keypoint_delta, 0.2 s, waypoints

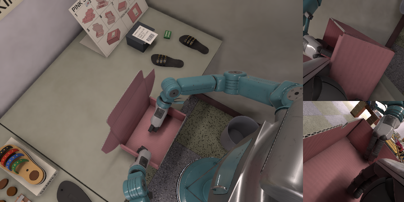R 14 1000 305, -8 100 4, -49 -1 -87, 31, tips 15 24 124, 21 69 125, 4 70 125. L -69 996 155, -35 90 25, -50 4 -86, 3, tips 15 -39 123, 19 -56 124, 4 -57 124. Base. Camera 1818, -1 92 39, 100 1 0

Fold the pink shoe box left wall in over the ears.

R501515502502499505498499497t496500500i500505501m500500500 L516513499473483511468485504t505468484i501520490m501509495 B500500500
